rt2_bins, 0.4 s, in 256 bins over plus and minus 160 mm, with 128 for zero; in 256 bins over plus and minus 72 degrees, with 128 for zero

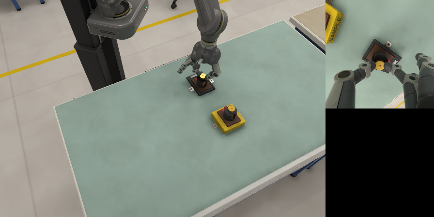R 507 -144 77, 0 0 -100, -96 27 0, 19, tips 0 -22 175, 30 98 176, 0 20 177, -30 98 176. Base. Camera 573 -876 912, -18 51 -84, 95 30 -3

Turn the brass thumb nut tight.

0 128 128 128 128 128 128 222 128 110 135 128 128 128 128 155 140 128 128 128 128 128 128
